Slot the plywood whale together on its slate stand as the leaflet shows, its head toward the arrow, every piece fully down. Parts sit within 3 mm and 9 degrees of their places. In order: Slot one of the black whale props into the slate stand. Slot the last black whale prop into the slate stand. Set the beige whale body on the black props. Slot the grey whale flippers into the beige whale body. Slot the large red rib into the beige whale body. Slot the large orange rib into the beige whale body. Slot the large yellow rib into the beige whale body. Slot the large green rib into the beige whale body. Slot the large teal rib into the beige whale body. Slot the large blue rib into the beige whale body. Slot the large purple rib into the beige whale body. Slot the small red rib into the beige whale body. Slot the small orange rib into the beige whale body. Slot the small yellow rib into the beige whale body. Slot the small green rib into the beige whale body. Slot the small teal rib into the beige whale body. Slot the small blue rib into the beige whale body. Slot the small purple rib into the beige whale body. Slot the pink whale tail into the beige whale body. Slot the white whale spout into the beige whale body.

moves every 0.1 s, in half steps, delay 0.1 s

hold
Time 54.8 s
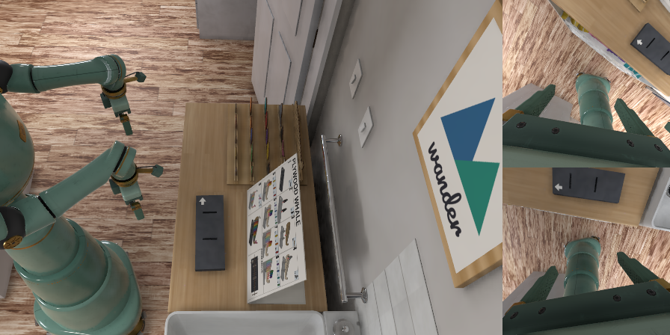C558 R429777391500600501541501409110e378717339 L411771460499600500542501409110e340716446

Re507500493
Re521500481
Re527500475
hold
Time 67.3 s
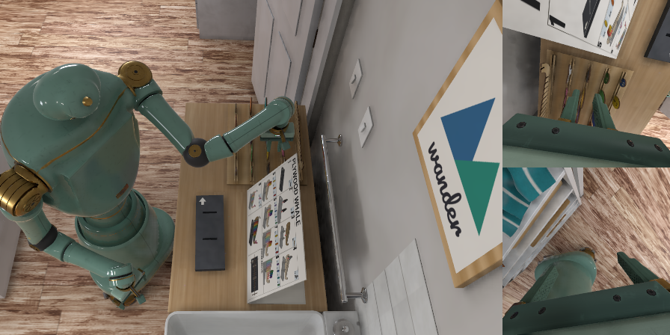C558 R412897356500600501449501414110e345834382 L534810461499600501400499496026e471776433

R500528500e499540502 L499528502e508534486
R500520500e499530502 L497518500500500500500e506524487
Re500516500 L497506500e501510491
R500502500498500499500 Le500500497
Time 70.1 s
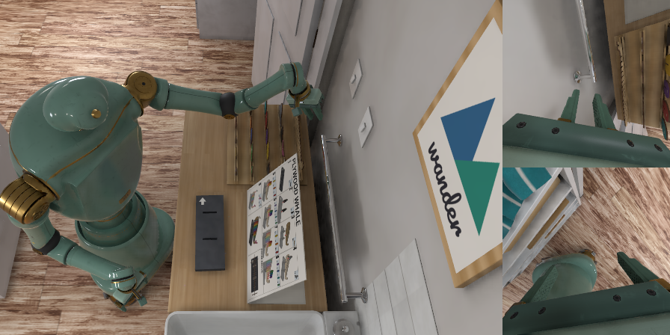C558 R413902356501600500449500414110e345842382 L568787482547588496419545538026e492790500

L453578545492478539500e477476599
L445576554491472540500e473474586
L441570559494468540500e473472576
L441562559495468538500e474474565
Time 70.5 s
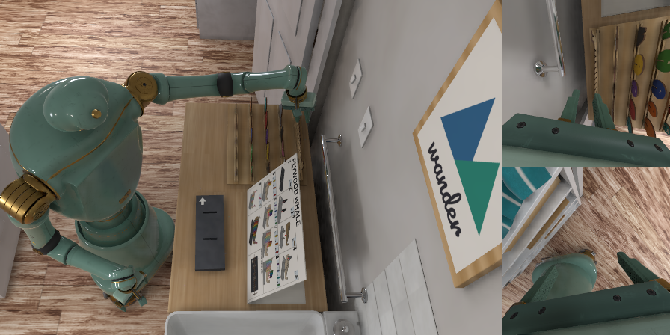C558 R413902356501600500449500414110e345842382 L559801491525597498406525522026e489786515

L446552555496470534500e475478553
L452536547496474527500e477480543
L461526538498478520500e482484532
L473516525500484514500
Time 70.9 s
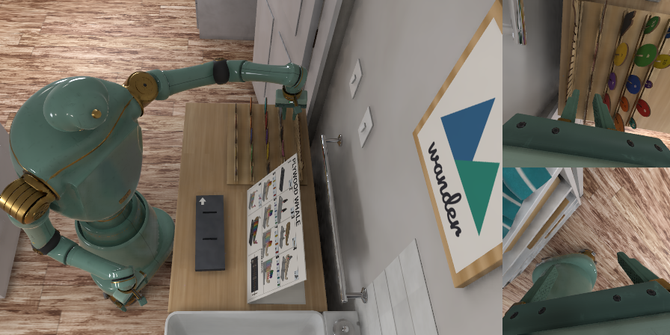C558 R413902356501600500449500414110e345842382 L549811502504600499400504502026e484781527

L486508512499492509500
L495502504
hold
hold
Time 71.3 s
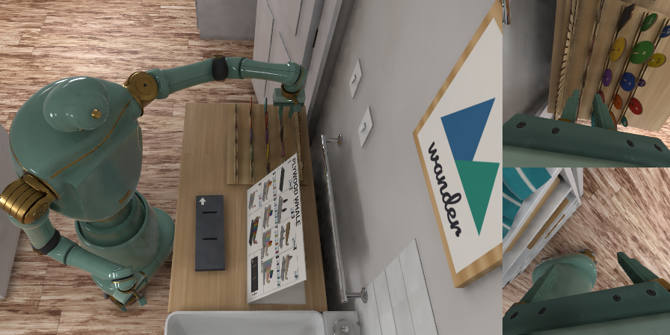C558 R413902356501600500449500414110e345842382 L546813504499600498400499497026e482780530

hold
L500522500
L500548503501500498500
L502574504
L501586506501500498500
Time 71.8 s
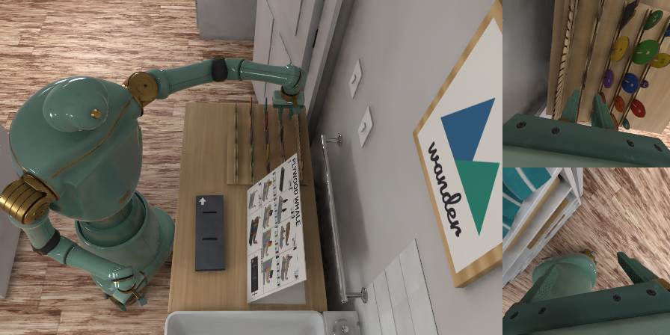C558 R413902356501600500449500414110e345842382 L547820505500600499400500497026e481784530

L499580504
L500566503
L499546502501500498500
L500526500
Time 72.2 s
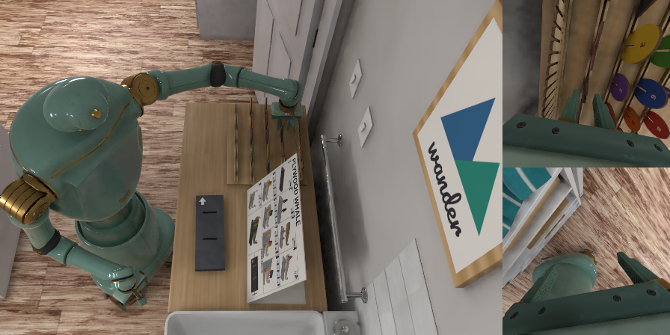C558 R413902356501600500449500414110e345842382 L547834505500600499400500497026e479789529

L500508500
L499502502500500500474
hold
hold
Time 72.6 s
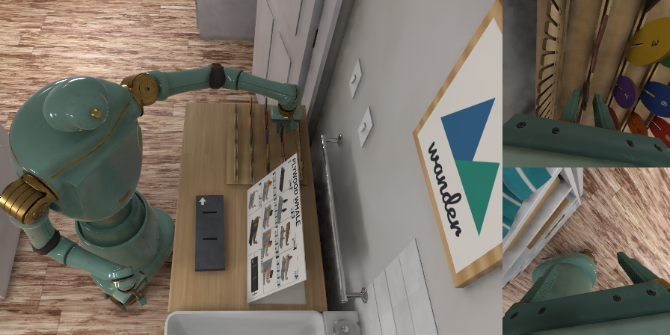C558 R413902356501600500449500414110e345842382 L547838506500600500400500497009e479791529

hold
L498496499
L498474499
L498446499
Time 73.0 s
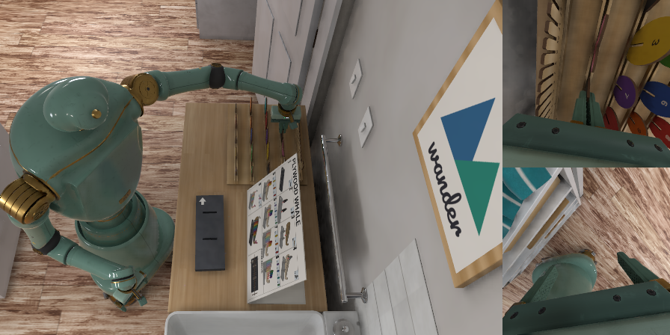C558 R413902356501600500449500414110e345842382 L547837505500600500400500497004e479790530

L500420500
L498404496500498500500
L489404485500492500500
L476414468500482500500
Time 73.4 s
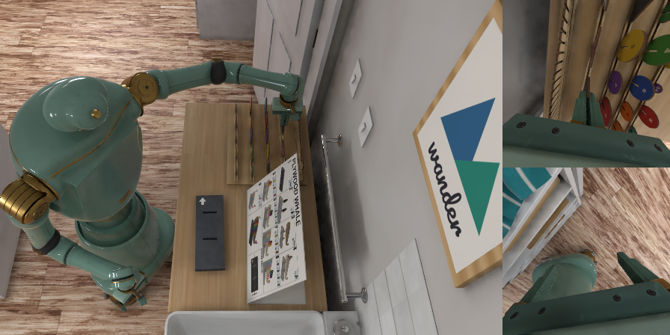C558 R413902356501600500449500414110e345842382 L547823505501600500400501496004e480784530

L452444436500466503500
L431478407500454503500
L420498392499446502500
L418502391498444503500
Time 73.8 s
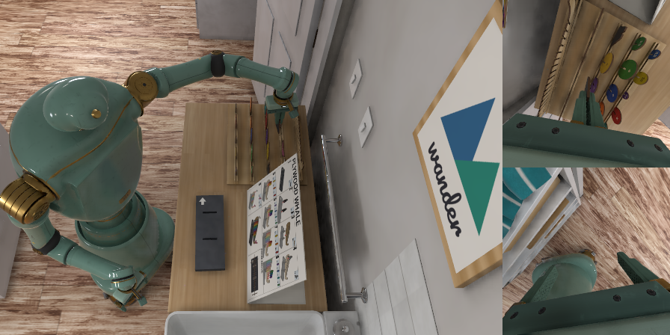C558 R413902356501600500449500414110e345842382 L538811493501600501403501474004e481777532

L417502392498444503500
L418502391499446502500
L418502391499446502500
L417502389499444502500e533500450
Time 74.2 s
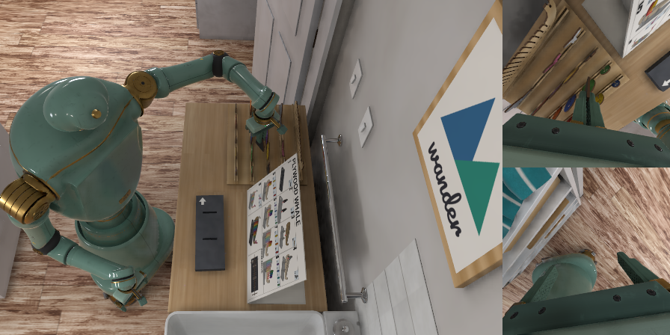C558 R413902356501600500449500414110e345842382 L519811468501600501424501435004e485775527

L417502389499444502500e537502438
L420500392499444502500e539496425
L419500389499444502500
L418502391498444499500
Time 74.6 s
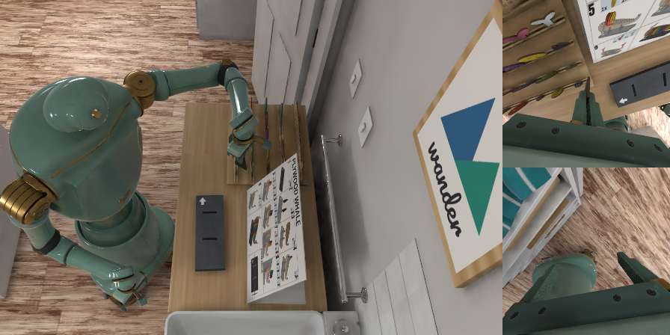C558 R413902356501600500449500414110e345842382 L505811448501600501451501413004e490775517

L418502391498444499500
L420506392497446500500e525486392
L431534407499454502500e514512404
L443566425499462502500e504538422
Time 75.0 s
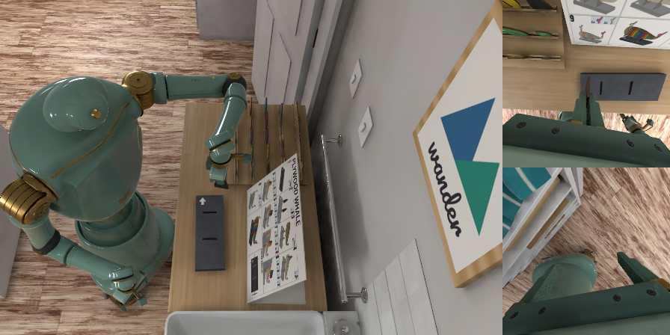C558 R413902356501600500449500414110e345842382 L488812426501600500489501401004e497771496

L465580456497478500500e496554458
L486574482e491556489
L495554497497498500500e492542504
L497532500e495526504
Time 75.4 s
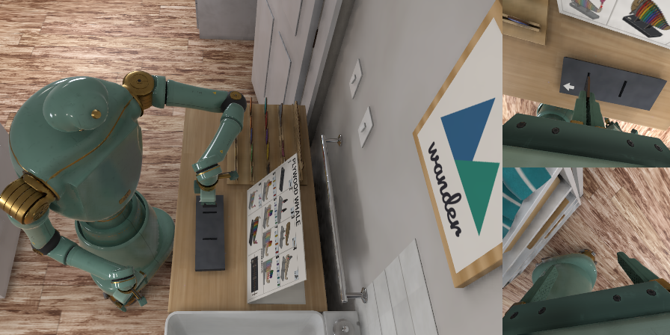C558 R413902356501600500449500414110e345842382 L481828416500600500507500400004e496782486

L497512500
hold
L500500500
hold
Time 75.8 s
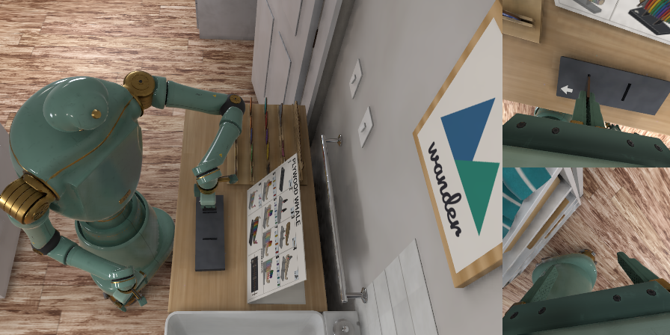C558 R413902356501600500449500414110e345842382 L480831416501600500507500400004e496783486

hold
hold
L498510499498500499500
L498520499
L498526499
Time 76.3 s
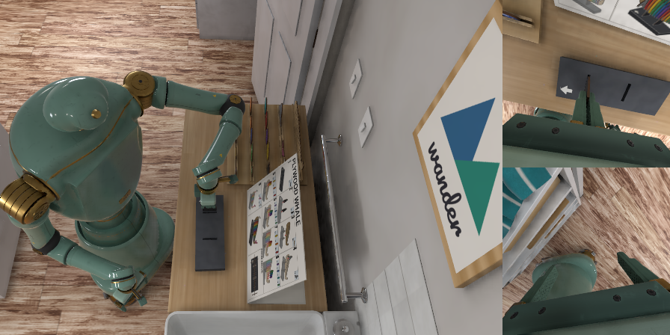C558 R413902356501600500449500414110e345842382 L480832416501600499507499400004e496784486

L500522500
L500518500
L500514500
hold
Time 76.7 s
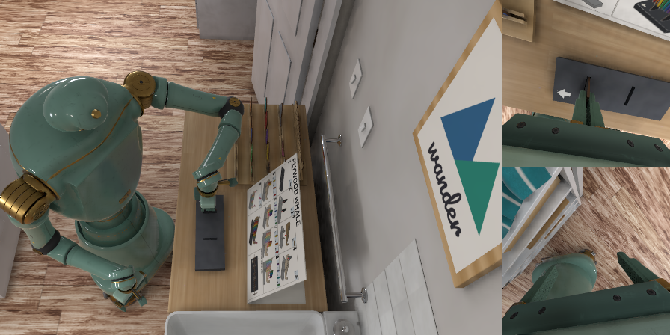C558 R413902356501600500449500414110e345842382 L480837415501600499507499400004e495787486

hold
hold
hold
L500498500500500500515
L500500500500500500512
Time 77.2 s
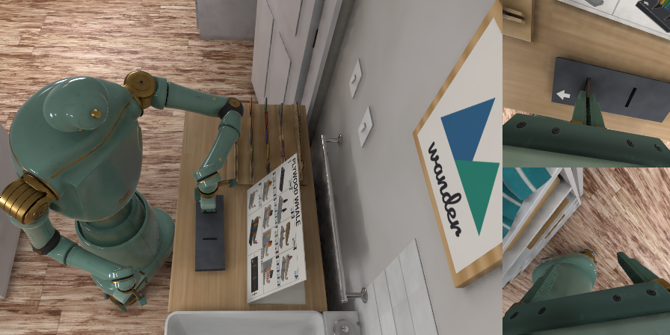C558 R413902356501600500449500414110e345842382 L481838415501600499507499400015e495788487

hold
hold
L499494502
L499476502
